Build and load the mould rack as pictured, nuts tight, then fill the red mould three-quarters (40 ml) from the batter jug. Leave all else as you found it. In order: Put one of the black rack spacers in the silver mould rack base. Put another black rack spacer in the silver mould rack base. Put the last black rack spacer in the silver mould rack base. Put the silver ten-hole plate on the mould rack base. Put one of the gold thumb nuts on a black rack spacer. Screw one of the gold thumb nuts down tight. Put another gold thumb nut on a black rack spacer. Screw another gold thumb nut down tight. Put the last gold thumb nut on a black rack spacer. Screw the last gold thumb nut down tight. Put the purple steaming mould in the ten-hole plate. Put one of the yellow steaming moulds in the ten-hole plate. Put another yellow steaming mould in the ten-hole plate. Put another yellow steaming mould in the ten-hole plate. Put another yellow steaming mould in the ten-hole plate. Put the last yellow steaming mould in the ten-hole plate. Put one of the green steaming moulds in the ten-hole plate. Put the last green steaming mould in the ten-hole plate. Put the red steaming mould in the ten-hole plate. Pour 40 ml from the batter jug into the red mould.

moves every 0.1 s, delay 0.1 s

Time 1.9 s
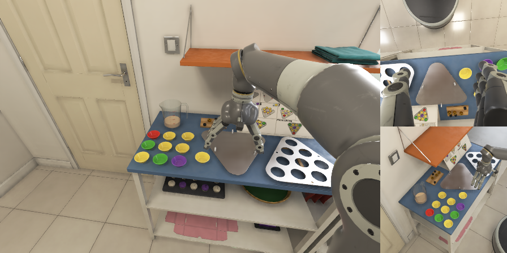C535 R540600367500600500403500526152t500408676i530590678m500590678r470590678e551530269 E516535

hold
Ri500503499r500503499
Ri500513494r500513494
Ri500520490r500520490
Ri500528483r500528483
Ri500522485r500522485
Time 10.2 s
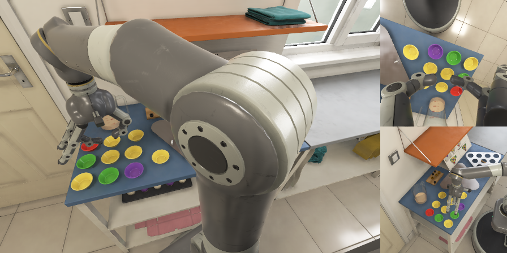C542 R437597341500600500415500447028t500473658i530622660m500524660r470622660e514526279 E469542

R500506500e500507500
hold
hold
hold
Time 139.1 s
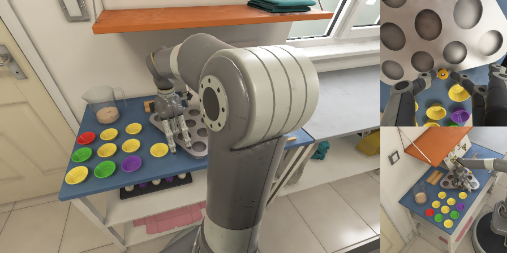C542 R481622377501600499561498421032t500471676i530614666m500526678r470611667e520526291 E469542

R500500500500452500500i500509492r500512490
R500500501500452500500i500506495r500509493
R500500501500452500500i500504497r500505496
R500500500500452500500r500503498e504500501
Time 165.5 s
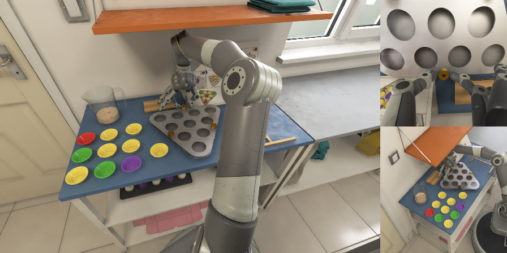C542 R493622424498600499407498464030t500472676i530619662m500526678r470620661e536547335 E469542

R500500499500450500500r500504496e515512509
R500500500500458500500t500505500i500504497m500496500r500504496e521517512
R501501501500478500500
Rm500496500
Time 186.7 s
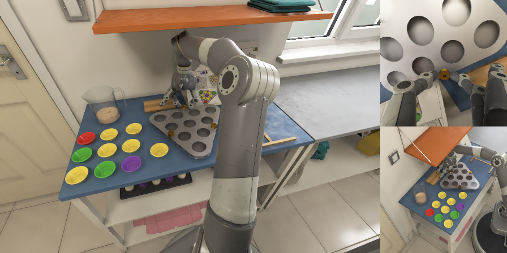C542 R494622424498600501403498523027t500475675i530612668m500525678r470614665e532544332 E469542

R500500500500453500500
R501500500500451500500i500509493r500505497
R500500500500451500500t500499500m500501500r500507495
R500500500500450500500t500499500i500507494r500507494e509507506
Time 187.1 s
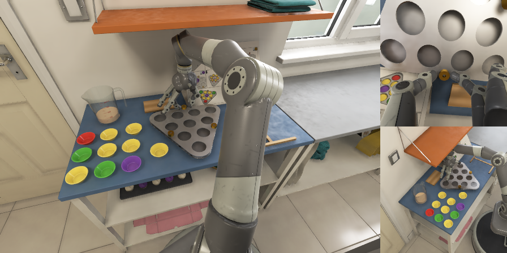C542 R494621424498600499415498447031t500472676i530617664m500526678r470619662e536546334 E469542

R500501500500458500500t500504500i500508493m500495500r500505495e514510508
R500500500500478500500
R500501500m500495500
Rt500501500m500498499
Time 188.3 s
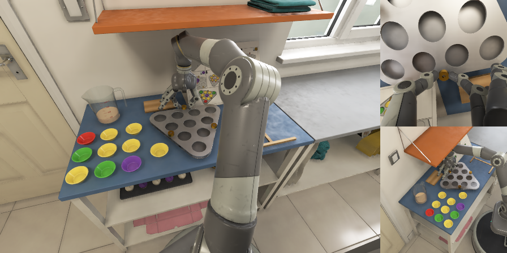C542 R493622423498600500400498508022t500477675i530611668m500522678r470611667e533545333 E469542

R502499501500509500500t500499500i500504497m500501500r500506496
R502499502500501500500t500497500m500502500
R501499501500497500500t500496500m500502499
R500500500500479500500
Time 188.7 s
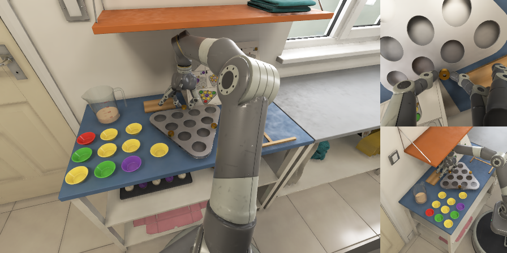C542 R494622424498600501403498524026t500475675i530614666m500525678r470615664e532544332 E469542

R500500499500460500500m500501499e510505504
R500500499500452500500
R501500500500450500500t500499500i500501499r500501499
R500500500500450500500t500499501i500506496r500505496
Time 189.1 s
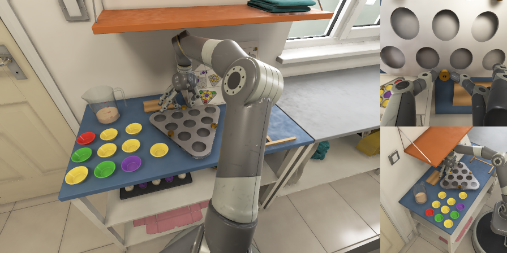C542 R494622424498600500410498457030t500473675i530615665m500526677r470616664e536546334 E469542

R500500500500451500500t500500501i500510492m500500501r500509493e512508507
R500500500500466500500t500503501m500497501e513509507
R500501500500486500500t500504500m500496500
Rt500505500m500495500
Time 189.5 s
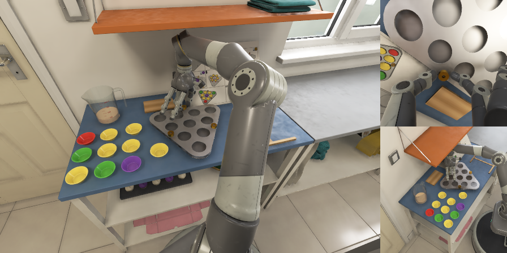C542 R494622424498600499442498418027t500474676i530624658m500524678r470624657e540549336 E469542

R499500500500502500500t500502499m500497499
R500500500500516500500t500504499i500498501m500493498r500497503
R500500500500536500500t500507497i500494505m500489496r500493506e488492494
R500500500500547500500i500492506m500489496
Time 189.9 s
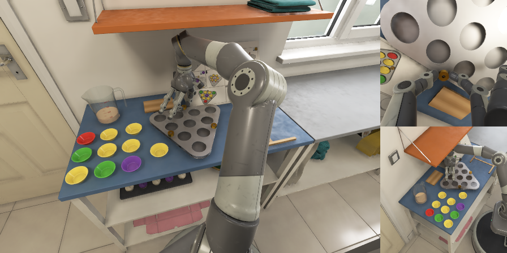C542 R494622424498600499429498430023t500476676i530623659m500522678r470623658e539549336 E469542

R500499500500549500500t500507498i500492506m500489496r500492506
R501499501500549500500i500492506r500492506
R501499501500549500500i500492505r500492506
R501499501500540500500t500503499i500497502m500494498r500498502
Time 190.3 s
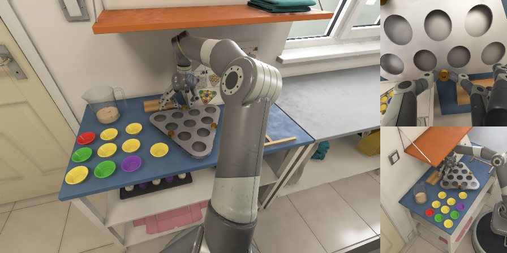C542 R494622423498600500400498507021t500478675i530612667m500522677r470612667e533545333 E469542

R501499501500520500500t500500499i500504497m500499500r500504497
Rt500498500m500501500
Rt500497500m500502500r500504497
R501499500t500496500m500502499
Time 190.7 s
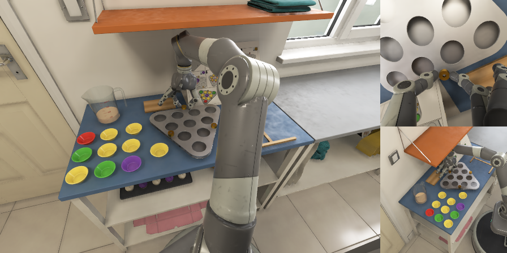C542 R494622424498600500403498525025t500476675i530615664m500525678r470616664e532544332 E469542

Rt500497500r500501499
hold
R500500500500490500500e505501501
R500500500500471500500
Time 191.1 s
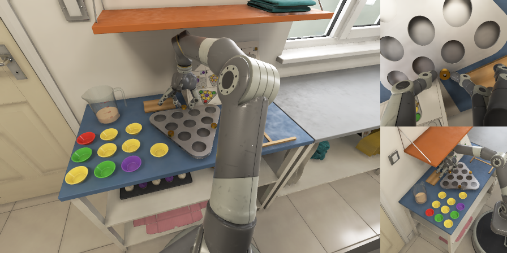C542 R494621424498600501403498522030t500473675i530616664m500526677r470616664e532544332 E469542

R501500500500457500500t500499500i500503498r500502498
R500501500500451500500i500504497m500500501r500503497
R500500500501450500500i500504497r500504497e508506505
R500500500500451500500t500499501i500504496r500505496
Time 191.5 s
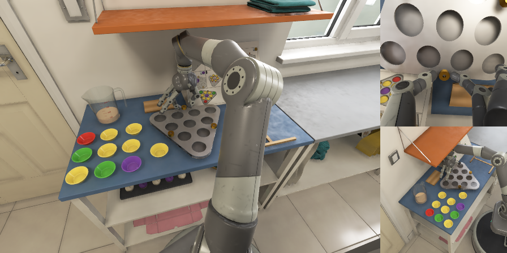C542 R494622424498600500414498450031t500472675i530619662m500526678r470619661e536546334 E469542

R500500499500456499500t500504500i500506495m500496500r500505496
R500500500500474500500t500504501m500495500
R500500500500492500500t500504500m500495500
Rt500501500m500498500
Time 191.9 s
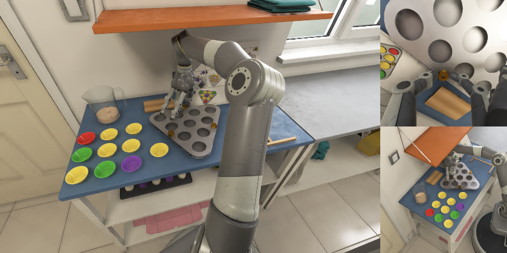C542 R494621424498600499442498419025t500475676i530625657m500523678r470624658e537547335 E469542

R499501500500506500500t500504499i500496503m500493498r500498502
R500501500500524500500t500505498i500493506m500492497r500493506
R500500500500541500500i500493506e497497497
R500500500500549500500i500492506m500492497r500492506
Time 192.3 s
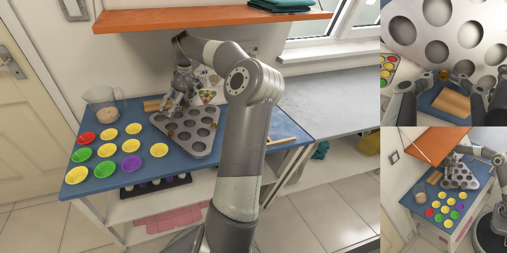C542 R494622423498600499418498443022t500477675i530619661m500522678r470619662e536547334 E469542

R501500501500550500500t500505498i500492506m500490497r500492506
R500500501500549500500t500505498i500492506m500488496r500492506
R501500501500547500500t500504499i500494504m500490497r500494504
R502499501501532500500t500502500i500500499m500496499r500500499
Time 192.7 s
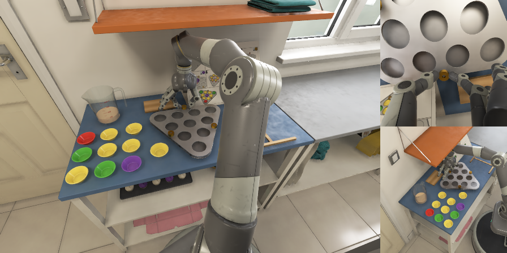C542 R493622423498600500400498505021t500477675i530612667m500522678r470611668e534545333 E469542

R502499501t500499500i500505497m500501500r500505496
R502499501500502500500t500498500m500502500r500506496
R501499501500499500500t500496500i500503498m500503500
R501500500500483500500i500501499
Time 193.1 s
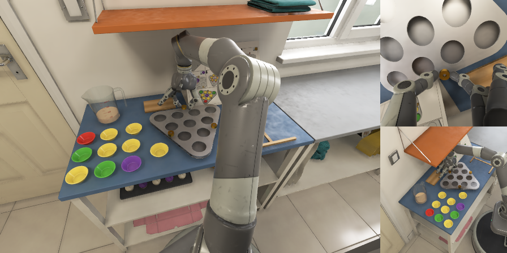C542 R494622424498600501403498525026t500476675i530616665m500525678r470615665e532544332 E469542

R500500500500463500500e509505505
R500500500500453500500i500500499
R500500500500450500500t500499500
R500499500500450500500t500498500i500504497r500505496
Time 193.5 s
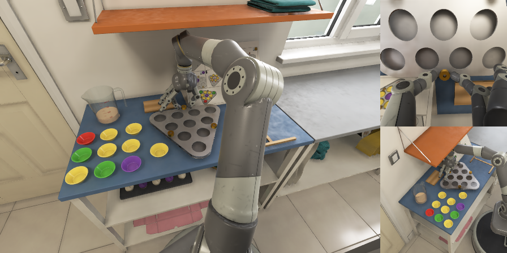C542 R494622423498600500405498470030t500473675i530615664m500527678r470615664e535546333 E469542

R500500500500451499500i500507495r500507495e508506506
R500501500500462499500t500504501i500509493m500495500r500509493
R500501500500482500500t500504501e506505504
Rm500495500
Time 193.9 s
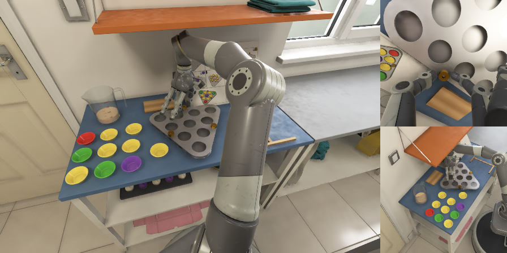C542 R494622424499600499442498419026t500474676i530623658m500523678r470624657e539548336 E469542

Rt500502499i500501499m500497499
R500500500500513500500t500504499i500497503m500493498r500498501
R500500500500532500500t500504498i500493506r500494505e491493495
R500500500500545500500t500503499i500493506m500494498r500493506
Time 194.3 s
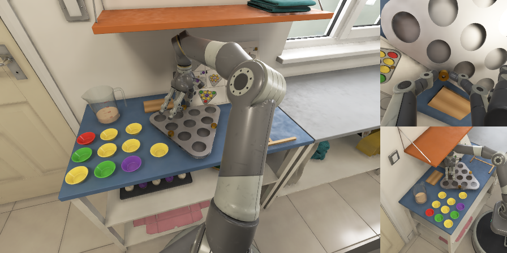C542 R494622423498600499425498434022t500476676i530622659m500522678r470619662e537547335 E469542

R500500500500549500500t500503499i500492506m500493498r500495504
R501500501500549500500t500504499i500492506m500491497r500496503
R501499501500549500500t500505498i500492506m500489496r500496503
R501499501500543500500t500503499i500497502m500493498r500499501
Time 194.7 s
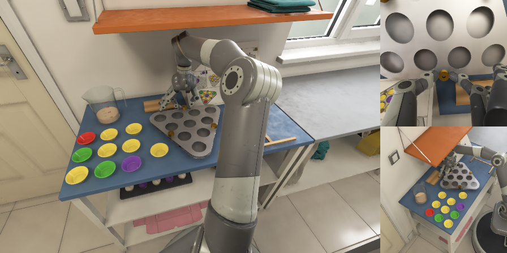C542 R494622423498600500400498503022t500477675i530612667m500522678r470611668e533545333 E469542

R502499501501524500500t500501500i500503498m500498500r500503498
R502499501501507500500t500498500i500505496m500501500
Rt500497500m500502500
R501500501500494500500t500495500m500503499
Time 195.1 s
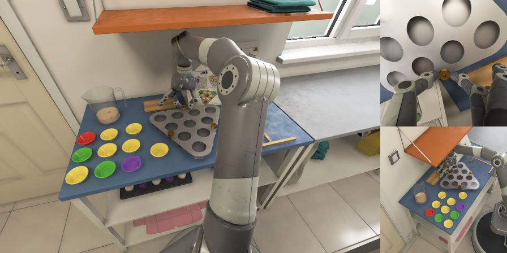C542 R494622424498600501403498525025t500477675i530615665m500525679r470613667e532544332 E469542

R501500500500475500500
R500500499500457500500
R500500499500451500500
R500500500500451499500t500499500i500502498r500503497
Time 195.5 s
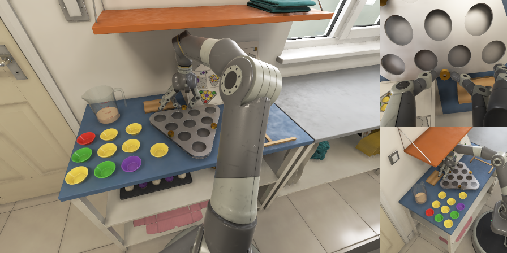C542 R494622424498600500402498480031t500472676i530616664m500527678r470613666e533544332 E469542

R500500500500451499500i500505496r500507494e508507507
R500500500500453500500t500503500i500509493m500497500r500511491
R500500500500470500500t500504500m500495500
R500500500500489500500t500504500r500509492
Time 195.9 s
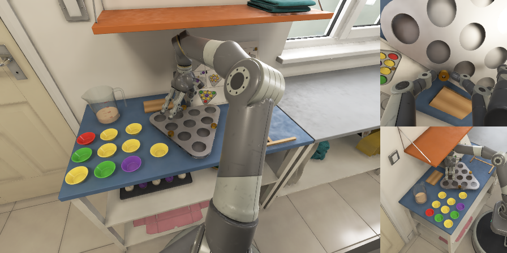C542 R494622423498600499440498420028t500474676i530624657m500525678r470621661e537547335 E469542

Rt500504500m500495500
R500501500500503500500t500502500i500499501m500497499
R500501500500520500500t500504499i500497503m500493498r500499500
R500500500500539500500i500492507m500492497r500495504
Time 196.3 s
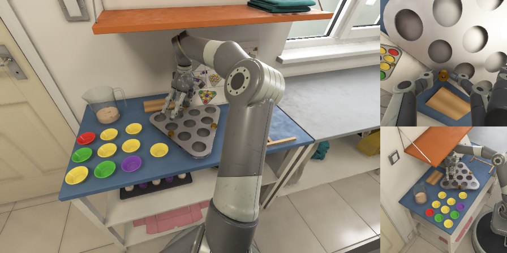C542 R494622423498600499437498422023t500476676i530625657m500522678r470621660e537547335 E469542

R500500501500548500500t500505498i500491508m500492497r500493506
R500500501500549500500t500505498i500491507m500490497r500494505
R501500501500549500500t500505498i500491507m500489496r500495503e495496496
R501499501500549500500i500493505r500496503
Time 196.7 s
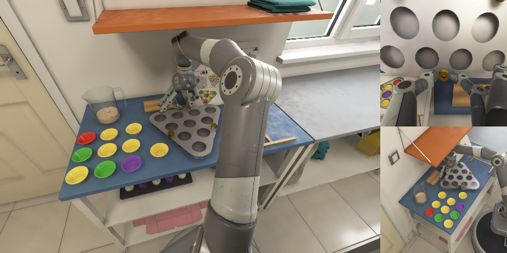C542 R494622423498600500402498483022t500477675i530615665m500522678r470612667e534545333 E469542

R502499502500536500500t500502499i500499501m500495498r500501499
R502499502500516500500t500499500i500504497m500501500r500506496
Rt500498500m500501500
Rt500496500m500502500
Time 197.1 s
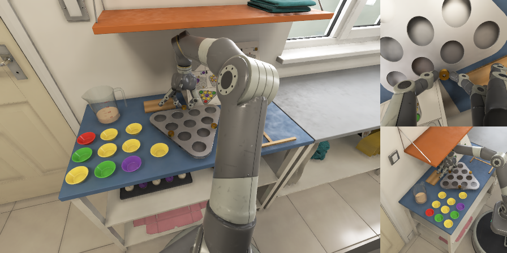C542 R494622424498600500403498525024t500477675i530614666m500525678r470611668e531544332 E469542

R501500500501487500500i500502498m500502500
R501500500501467500500
R500500499500454500500
R500500500500450499500
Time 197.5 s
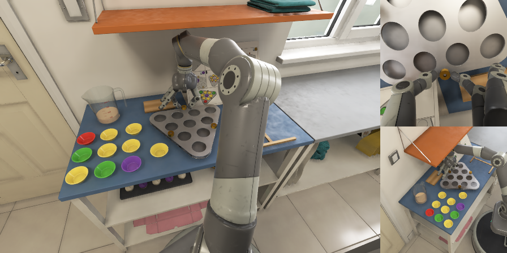C542 R494622424498600500402498483030t500474675i530611668m500527678r470613667e533545332 E469542

R500500500500451499500t500499500i500505496r500503498e509507506
R500500500500451500500t500498501r500507495
R501500500500459500500t500503501i500514488m500495500r500511490
R499500500500478500500
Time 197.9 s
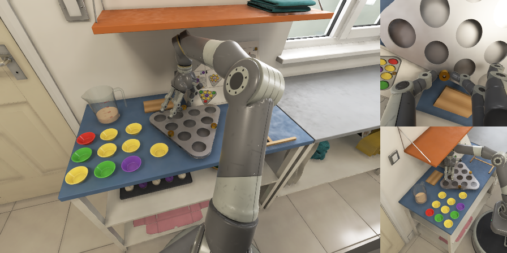C542 R494622424498600499437498422030t500473676i530612667m500526678r470618663e537547335 E469542

R499501500500494500500t500504500m500495500
Ri500508493m500497499r500503498
Rt500504499i500504497m500493498r500498502
Rt500503499i500499501m500494498r500493506
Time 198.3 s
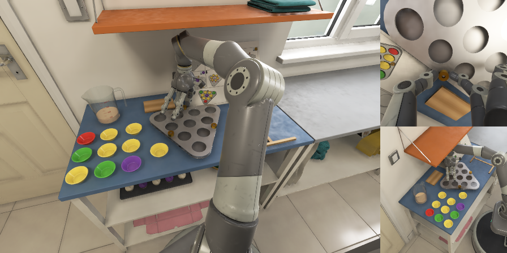C542 R494622424498600499441498419023t500476676i530620662m500523678r470625656e537547335 E469542

Rt500504499i500496503m500493498
R500499500500508500500t500504499i500494505r500492506
R500500500500527500500i500494504m500493498r500492506
R500500500500543500500t500505499i500494504m500492498r500492506
